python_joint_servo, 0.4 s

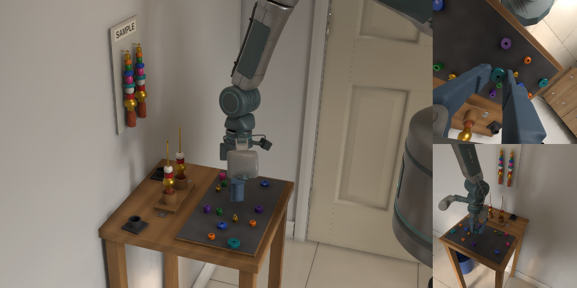R joints -13 60 102 21 21 -40, 528 147 864, -7 12 -99, -54 83 14, 27. Torso joints 364. Base. Camera -44 1178 1609, 47 -76 -45, -85 -53 1
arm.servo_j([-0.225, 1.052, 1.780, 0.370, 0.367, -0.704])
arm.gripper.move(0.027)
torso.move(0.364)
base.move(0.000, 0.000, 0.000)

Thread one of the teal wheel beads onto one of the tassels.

arm.servo_j([-0.237, 0.943, 1.668, 0.239, 0.582, -0.545])
arm.gripper.move(0.022)
